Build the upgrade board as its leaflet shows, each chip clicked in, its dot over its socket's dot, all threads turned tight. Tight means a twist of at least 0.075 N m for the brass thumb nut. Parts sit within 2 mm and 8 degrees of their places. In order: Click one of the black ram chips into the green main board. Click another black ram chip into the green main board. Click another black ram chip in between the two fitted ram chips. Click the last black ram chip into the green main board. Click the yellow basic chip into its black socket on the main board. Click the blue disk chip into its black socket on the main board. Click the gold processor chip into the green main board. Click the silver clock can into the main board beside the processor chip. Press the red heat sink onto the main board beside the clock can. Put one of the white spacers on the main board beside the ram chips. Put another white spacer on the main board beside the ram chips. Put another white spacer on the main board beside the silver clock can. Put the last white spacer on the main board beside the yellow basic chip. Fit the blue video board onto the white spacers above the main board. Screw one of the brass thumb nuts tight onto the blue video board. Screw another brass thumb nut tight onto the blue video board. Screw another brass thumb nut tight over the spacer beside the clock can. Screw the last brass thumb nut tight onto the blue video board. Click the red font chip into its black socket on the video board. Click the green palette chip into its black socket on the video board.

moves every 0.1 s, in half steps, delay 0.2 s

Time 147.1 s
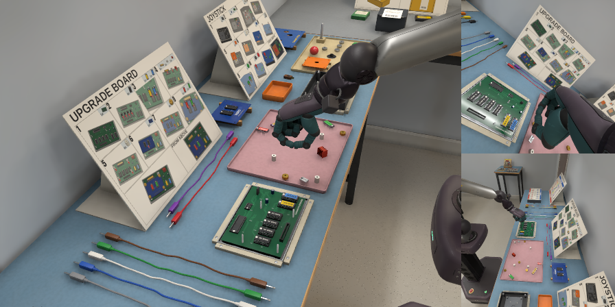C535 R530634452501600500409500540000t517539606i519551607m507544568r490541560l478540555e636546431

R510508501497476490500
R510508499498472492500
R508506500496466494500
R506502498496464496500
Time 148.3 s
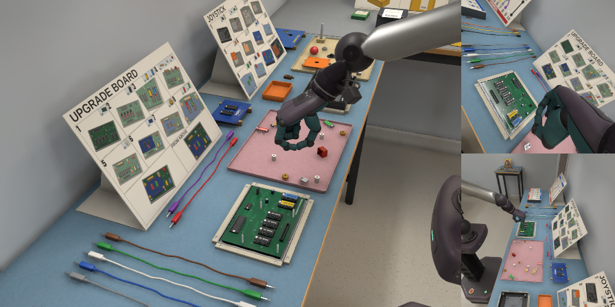C535 R530634451503600500400503494000t517539606i519551607m507544568r490541560l478540555e633546432

hold
hold
hold
hold
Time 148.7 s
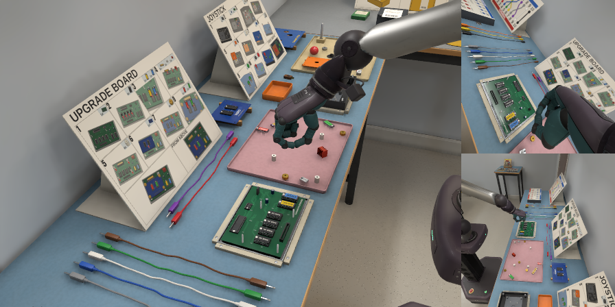C535 R529633452500600500401500488000t517539606i519551607m507544568r490541560l478540555e632546432

R502504508500500502500
R501508518500498502500
R503514542500494502500
R502516564500488502500
R502520594500484500500t501499500i500502500m500500502r500500502l501500501
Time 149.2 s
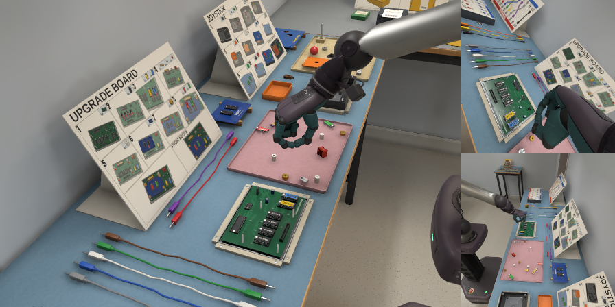C535 R529634454500600500401500486000t517539606i519551607m507544568r490541560l478540555e631546432

R501524614500480500500t500494501i499509501m500499503r500500503l501500503
R500526630500476500500t500489502i498513501m499500505r500500504l501499504e408514538
R503528638500474502500i499512501m499500505l500499504
R503528640500474502500t500494501i499507500m500500502r500500502l500500502
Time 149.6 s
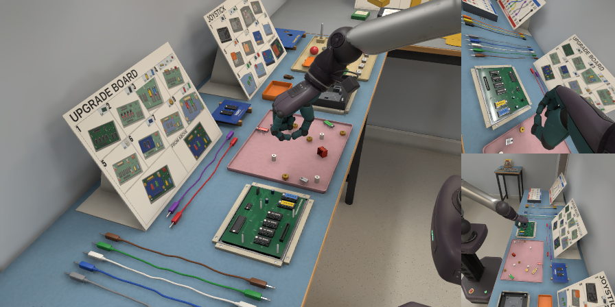C535 R529639473500600500403500475005t517532607i518561608m506543572r490541563l479539558e620547436

R503528640500474502500t500498499m500500502r500500502l500500501
R503530640500474500500r500499501
R503532640500476500500r500499501
R505536640500476500500
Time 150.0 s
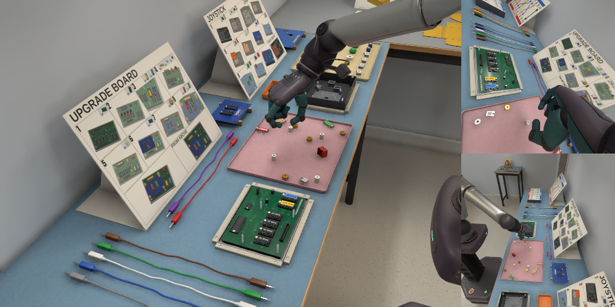C535 R529643493500600500407499462011t517529607i518566608m506543574r490541565l478539559e605552447

R505538638500476500500
R502542636502476502500
R502548632502476502500e445586610
R502556624500478502500e453592607
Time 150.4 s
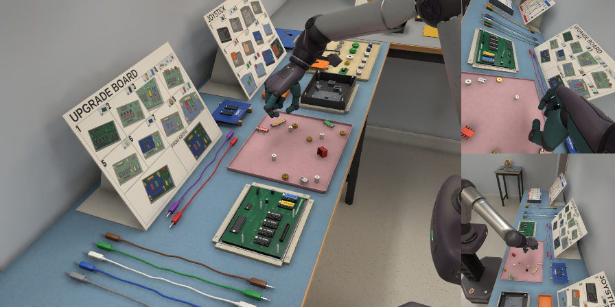C535 R529650518500600500414500449011t517529606i517566608m506543574r490540566l478539559e594562464

R503562612500480500500
R503564584500484500500
R503562554
R502548526502494500500
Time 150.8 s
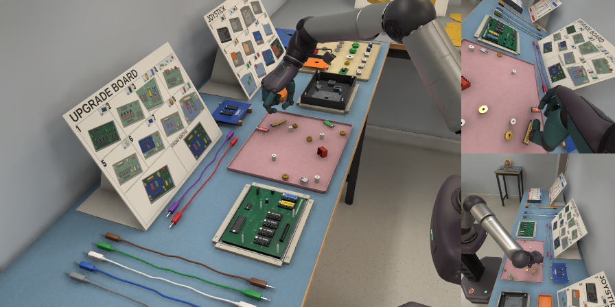C535 R530658534500600500420499440011t517529606i517566608m506543574r490540566l478539559e587577481

R501532510
hold
R502506500
hold
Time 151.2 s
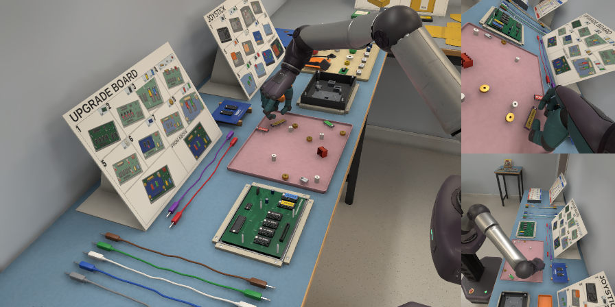C535 R530665538500600500421500438011t517529606i517566608m506543574r490540566l478539559e586582485

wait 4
R502498496
hold
hold
hold
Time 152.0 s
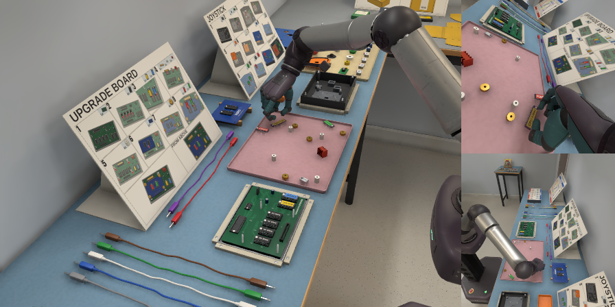C535 R530665538500600500421500438011t517529606i517566608m506543574r490540566l478539559e586581485

hold
R500502498t500505500i500495500
R500504496498500500500
R500508496i501495500
R502508498i501495500
R502510498t500501500i501495500
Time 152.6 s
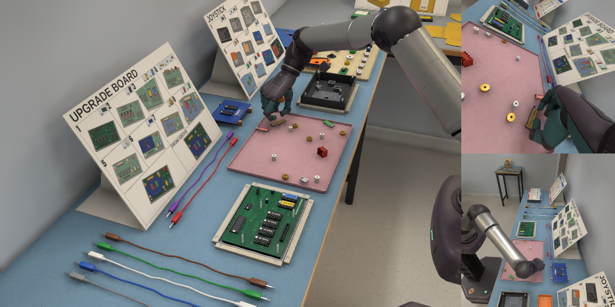C535 R529666537500600500421500438004t517533607i518561608m506543574r490540566l478539559e586582485

R502510498t500497500i500495500
R502510498t500496500i500495500
R502508498i500495500
R502506500t500501500i500499499
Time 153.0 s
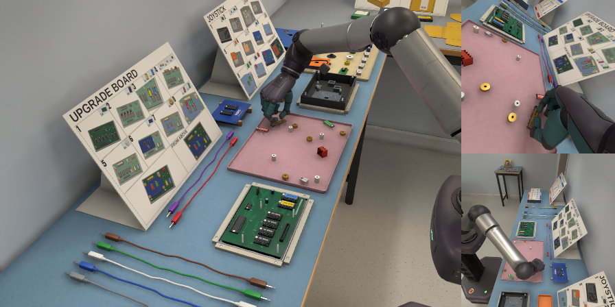C535 R529668537500600499421500438003t517532606i518556608m506543574r490540566l478539559e586582485

R500506500t501505499i501498498m500500499r500500499l501500499
R500506500t500504500i500497499m500501500r500500501l501500500
R500506498t500505500i500497500
R502504496t500504500r500500501
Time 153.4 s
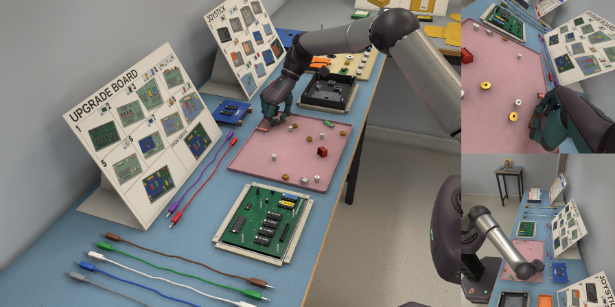C535 R529669537500600499421499438000t518533606i519554607m506543574r490540565l479539559e585583486

R502500492t500504500
R501500490t500504500
R501500486t500504500
R499500482t500505500
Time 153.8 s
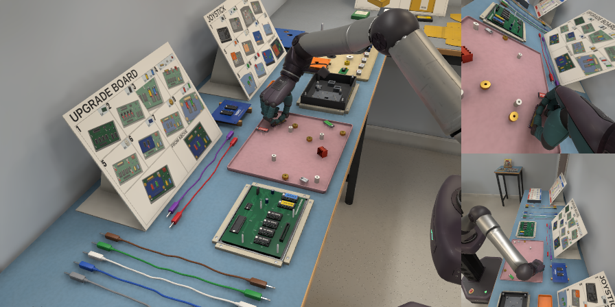C535 R529670537500600499421499438000t518538606i519551607m506544574r490540566l479539559e585583485

R499500480t500501499i500499500
R499500478t501503498i501496498m500500498r500500498l500500499
R499500478t501505496i501493496m500500497r500500497l500500497
R499500478t501507496m500500497l501500497
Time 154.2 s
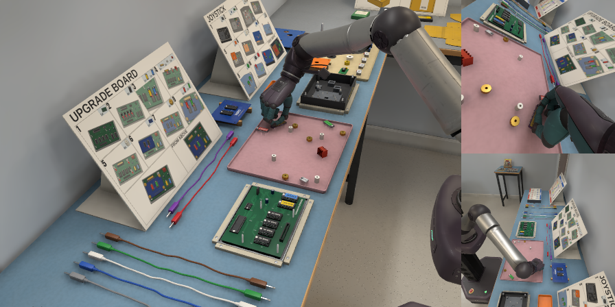C535 R529670534500600500421499438000t517540606i519551607m506544574r490540566l479539559e585581484

R499498480m500500497r500500497
R499498484t501506497m500500497r500500497l501501497
Rm500500497
R502496494m500500497r500500497
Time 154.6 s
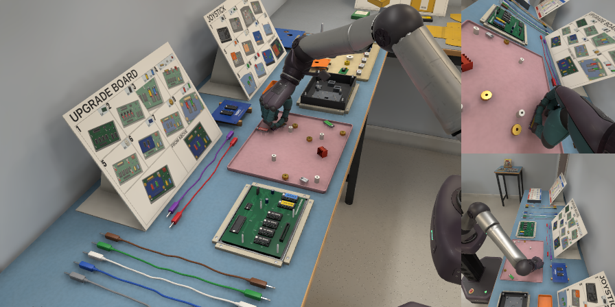C535 R529670531500600499421499438000t518540606i519550607m506544570r490540563l479539556e585579482

R502492496l500500498
R502488498t500502498i500499498m500499500r500501500l500499500
R502484498t500494501i499508500m500499504r500500503l500500503
R502480500t500489501i498514501r500500504l500499504
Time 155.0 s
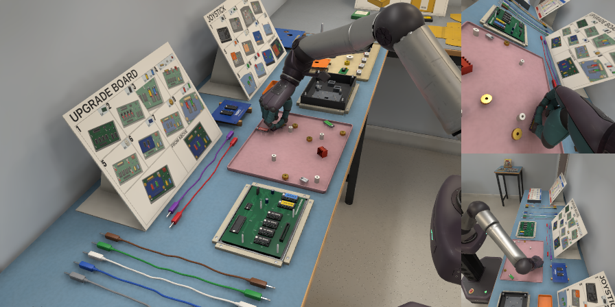C535 R529669530500600500421500438000t518540606i519550607m506544567r490540560l479540554e586579481

R502478500t500489501i498514501m500499504r500499503
R502480500m500500502r500500502l500500502
R502482500m500500502r500500502l500500502
Rm500501502
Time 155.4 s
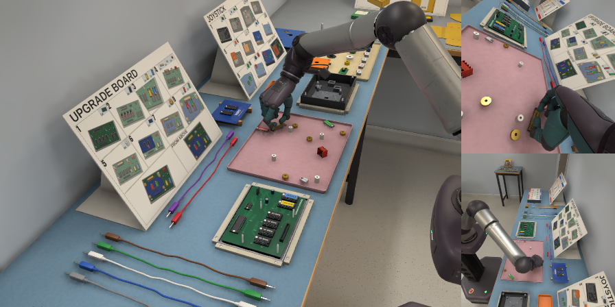C535 R529666530500600499421500438010t517529607i517565608m506543572r490540564l479539557e586577481

R502492498r500500502
Rl500500501
hold
hold
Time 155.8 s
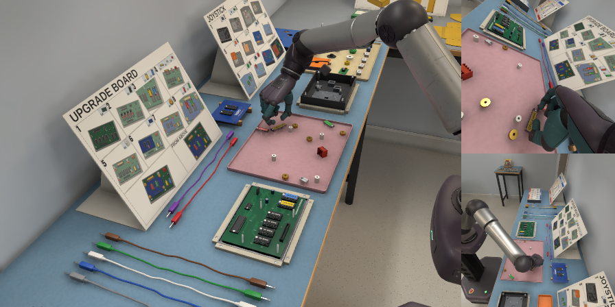C535 R529664530500600500421500438012t518528607i517566608m507544574r490540566l478539560e587577480

R500494500502502500500e494500492
R500492500502506500500
R500490498502514500500
R502490498500522500500
R504490500500530500500
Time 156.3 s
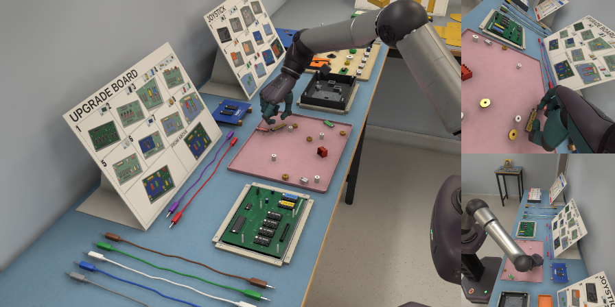C535 R528664530500600500420500440012t518528607i517566608m507544574r490540566l478539560e586576479

R504490500500538500500
R502494500500542500500
R502494500500546500500
R502496498500546500500
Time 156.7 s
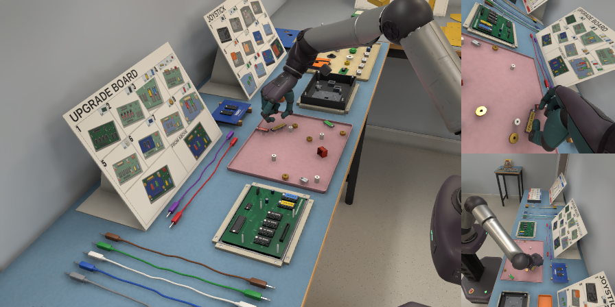C535 R529663530500600500411500454012t518528607i517566608m507544574r490540566l478539560e588572475

R502496500500548500500
R502496500500548500500
R502496500502548500500
R502496500502548500500
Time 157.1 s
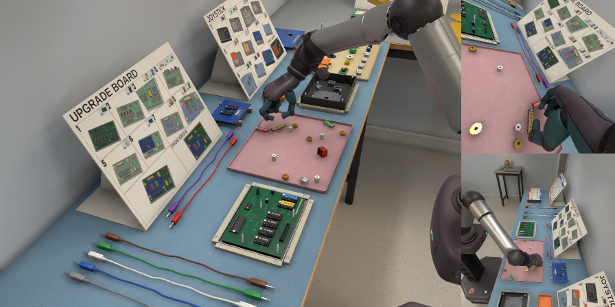C535 R529662531500600500402500482012t517528607i517566608m507544574r490540566l478539560e589568470

R504498500502546500500e498480460
R502498498500546500500
R502500498500546500500
R502498500500548502500
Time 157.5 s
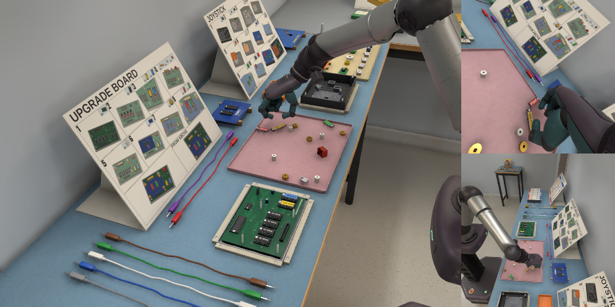C535 R529662531500600500400500508012t517528607i517566608m507544574r490540566l478539560e590565464

R504500500500548502500
R502500500500548500500
R502500500502546500500
R502502500502546500500
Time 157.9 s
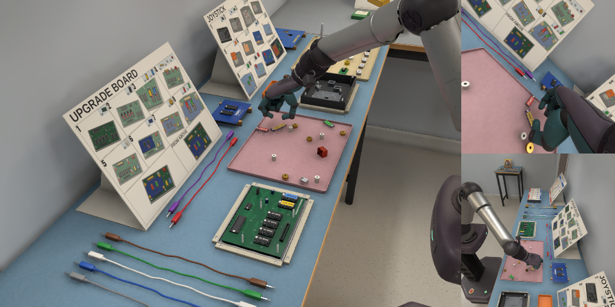C535 R529662531500600500405500531012t517528607i517566608m507544574r490540566l478539560e589562458

R502502500502548500500
R504504500500548500500
R502504500500546500500
R502506500500544500500
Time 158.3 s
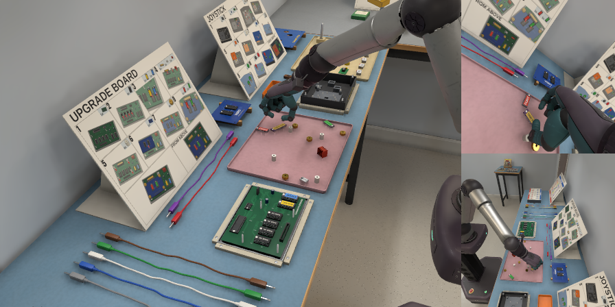C535 R529662531500600500417500555012t517528607i517566608m507544574r490540566l478539560e587562452

R502506500500540500500
R502508500500534500500
R502512500500524500500
R502514500500514500500
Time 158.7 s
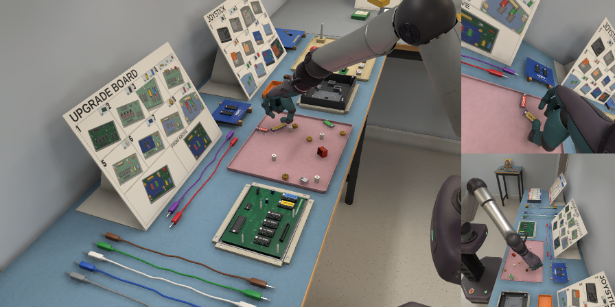C535 R529664531500600500432500574012t517528607i517566608m507544574r490540566l478539560e581564445

R502514500
R502510500
R502506500
hold
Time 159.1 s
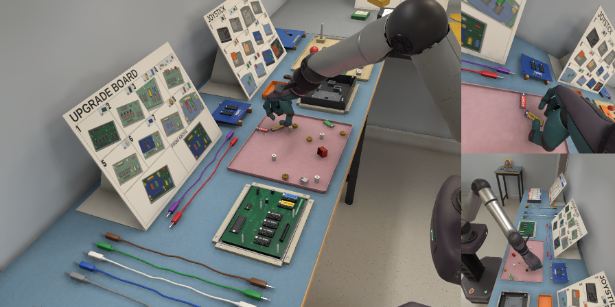C535 R529666531500600500439500579012t517528607i517566608m507544574r490540566l478539560e578566444

hold
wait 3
R502500502
Re492506495
hold
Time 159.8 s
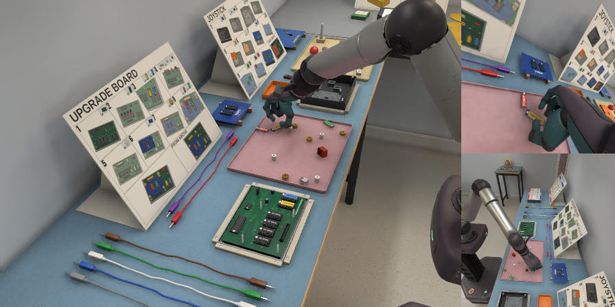C535 R529666531500600500439500579012t517528607i517566608m507544574r490540566l478539560e578566444

hold
hold
hold
hold
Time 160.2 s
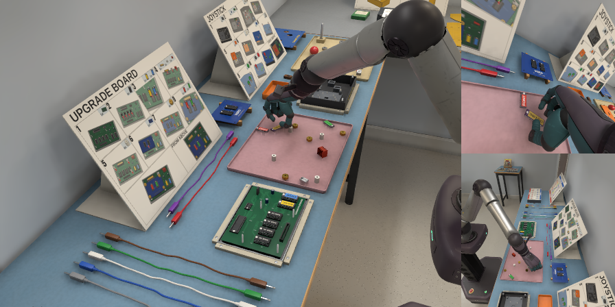C535 R529666531500600500439500579012t517528607i517566608m507544574r490540566l478539560e577566443

R504504500
R504508500
R504512500
R504514500
R504514500
R504514500
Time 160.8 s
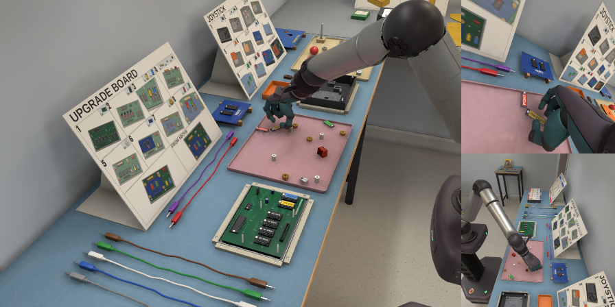C535 R529668531500600500439500579012t517528607i517566608m507544574r490540566l478539560e577567444

R502512500
R502510500
hold
hold
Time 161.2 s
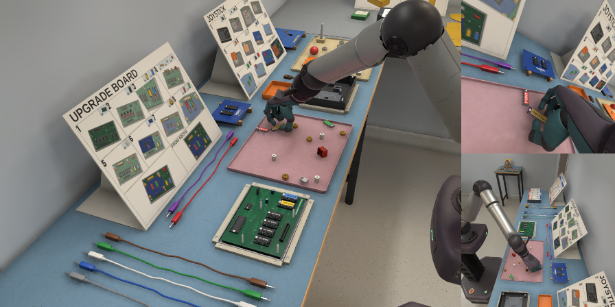C535 R530670531500600500439500579012t517528607i517566608m507544574r490540566l478539560e577567446

hold
R502500500t500503500i500498500
Rt500505500i501495500
hold
Ri501495500
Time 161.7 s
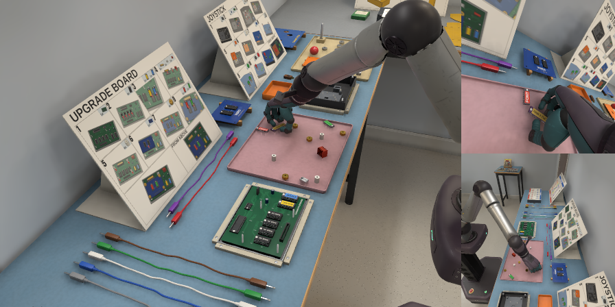C535 R530671531500600500439500579010t518530607i517565608m507544574r490540566l478539560e577567446

Ri500495500
Rt500497500i500499500
Rt500500498i500498498m500500499r500500499l501500499
Rt501503498i501497498m500500497r500500497l501500497
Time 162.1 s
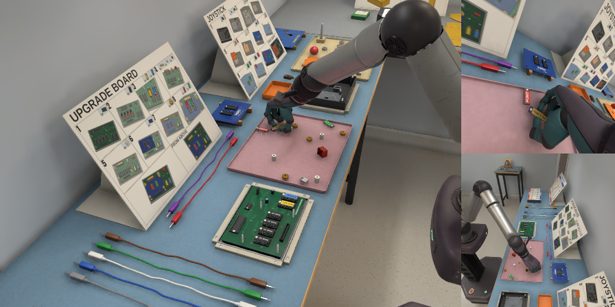C535 R530671531500600500439500579005t517532607i518560608m507544574r490540566l478539560e577567446

Rt500503498
Rt501504499i501496499m500500497r500500497
Rt500504499i501495499m500500497r500500497l501501497
Rm500500497r500500497
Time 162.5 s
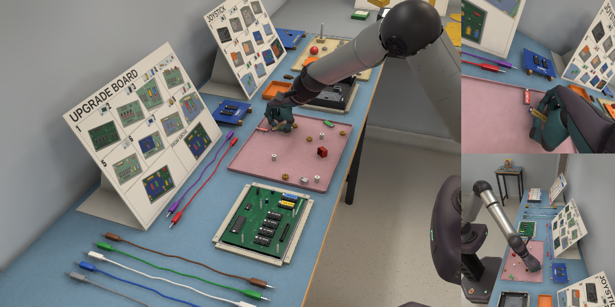C535 R530671531500600500439500579004t518533606i519560607m507544571r490540564l479539557e577567446

Ri500495498m500500497r500500497
Rm500500497r500500497l500500498
Rm500500497l500500498
R502496500m500500497r500501497l500500498
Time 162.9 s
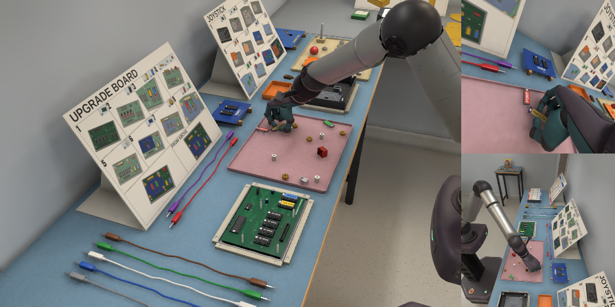C535 R530671531500600500439500579004t518533606i518559608m507544567r491540560l479540554e577567446

R502486500
R500474496m500501498r499501498l500501499
R495456484500498500500
R490444465500494500500
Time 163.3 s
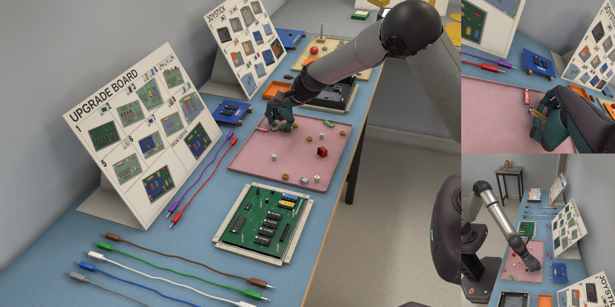C535 R530670531500600500439500579004t518533607i518559608m507544564r491541557l479540552e578567445

R482440433500490500500m500501499r500502499l500501499
R474444405500486500500
R467452384500482500500
R464462374500480500500
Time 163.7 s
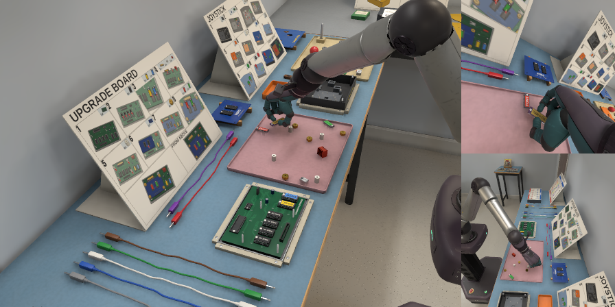C535 R527662525500600500436500577005t518533607i518559608m507545563r490542556l479541551e581563436

R462470368500480498500e535482420
R460478366500480498500e531488420
R460484364500480500500e529492424
R460488364500480500500e532494430
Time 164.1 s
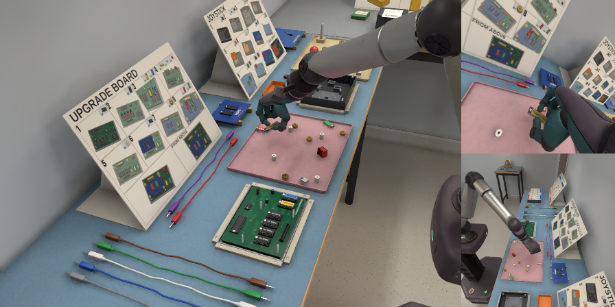C535 R521656504500600500428500570005t518533607i518559608m507546563r490542556l478541551e587559423

R462492366498480500500e530498436
R462494366498478500500e528502438
R462498366498478500500e524504440
R462502364500478500500
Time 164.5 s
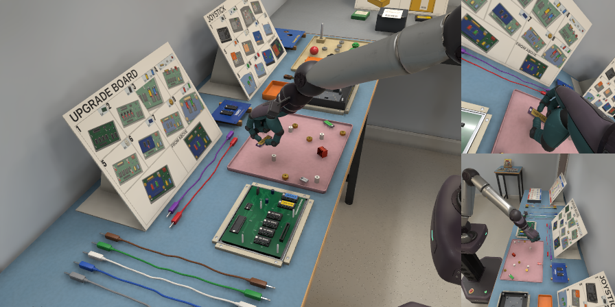C535 R513654480500600500420500560005t518533607i518559608m507546563r490542556l478541551e592558412

R460506364500480500500
R460510364500480500500
R460516366500480500500
R462520370498480500500
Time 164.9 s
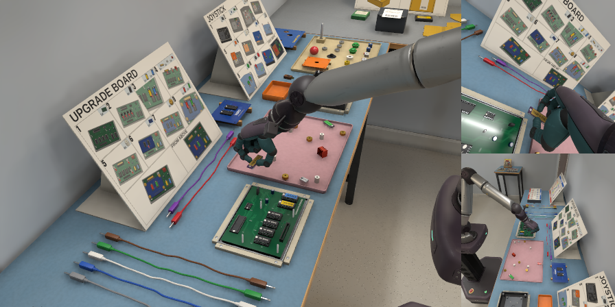C535 R507654460500600500414500551005t518533607i518559608m507546563r490542556l478541551e595560402

R464530376498480500500
R469536392498482500500
R479544419
R487544447500492502500e483522477
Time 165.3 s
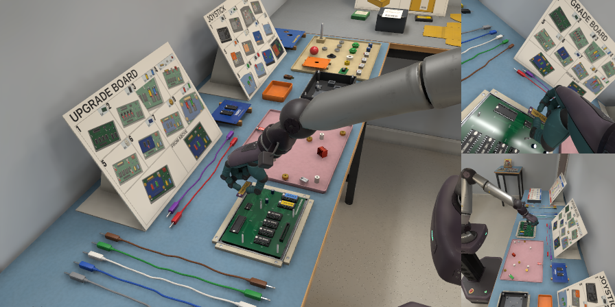C535 R501658439501600500409500541005t518533607i518559608m507546563r490542556l478541551e595563395

R494536472
R499524488
R502514498
hold
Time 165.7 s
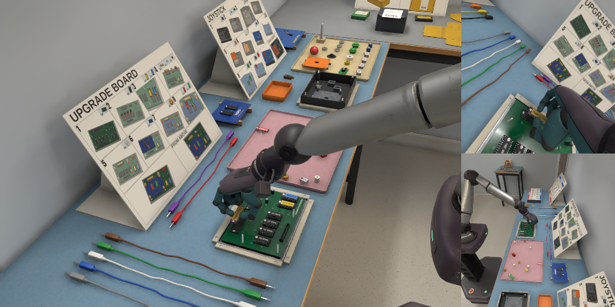C535 R498666430500600500407500537005t518533607i518559608m507546563r490542556l478541551e593566392

hold
hold
hold
hold
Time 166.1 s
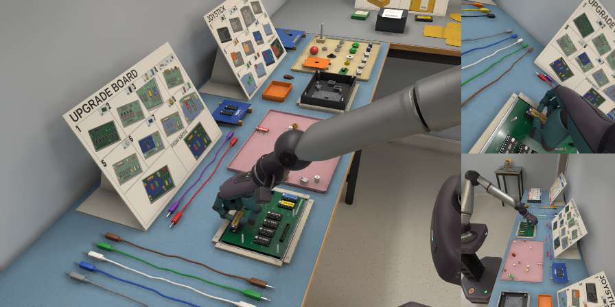C535 R498666430500600500407500537005t518533607i518559608m507546563r490542556l478541551e592566393

R504500502498502500500i501494497
R506500502
R506502502
R506504500
R504504500
hold
R502502502
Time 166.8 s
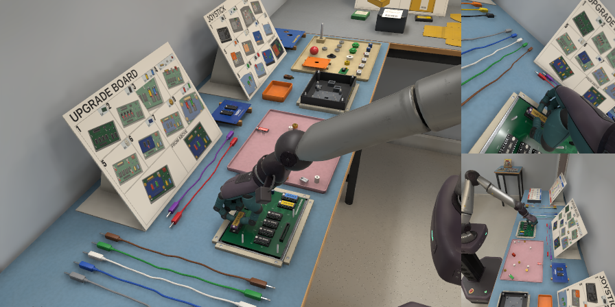C535 R498667430500600500407500538005t518533607i518559608m507546563r490542556l478541551e592566393

R502502502
R502502502
R502502502
hold
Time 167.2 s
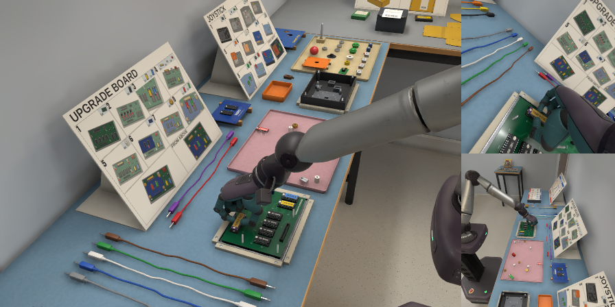C535 R498668430500600500407500538005t518533607i518559608m507546563r490542556l478541551e592566393

hold
hold
Rt500502499i501496498
Rt500501500i500499500
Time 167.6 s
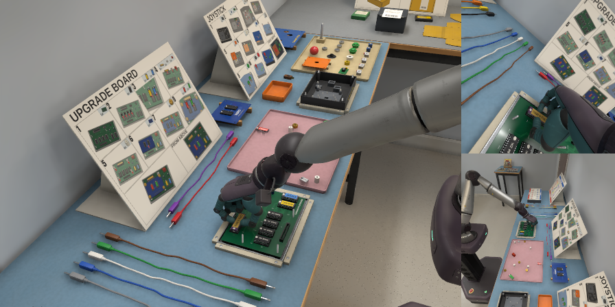C535 R498668430500600500407500538005t518533607i518559608m507546563r490542556l478541551e592566393

Rt500498500i500502500
Rt500496501i499504500
Rt500496501
Rt500498500i500504500m500500501r500500501l500500501
Rt500500499i500502500m500499505r500500503l500499503
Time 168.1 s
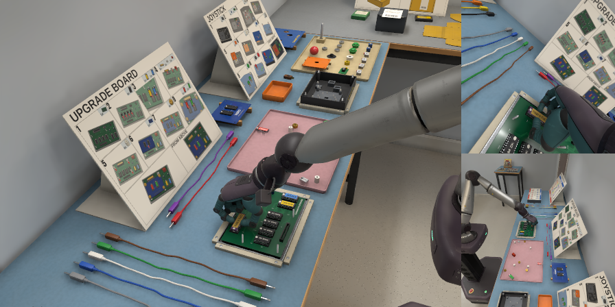C535 R498668430500600500407500538010t518529607i518563608m507546563r490542556l478541551e592566393

Rm500498507r500499503l501497504
R502496500m500498507r500498507l501498505
R502490500m500499506l500499503
R502484502m500500505r500500504l500500502
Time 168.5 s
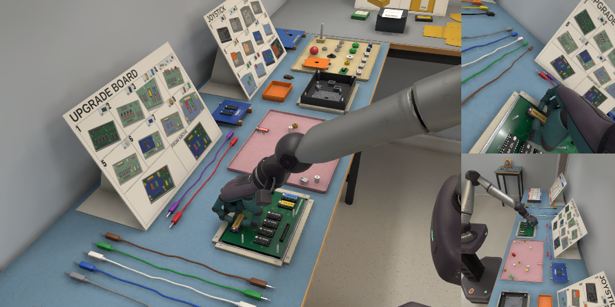C535 R498668430500600500407500538010t518529607i518564608m507544569r490541560l479539555e592566393

R502482502r500500502l500500502
R502486502r500500502
R502490500
R504494502l500500502
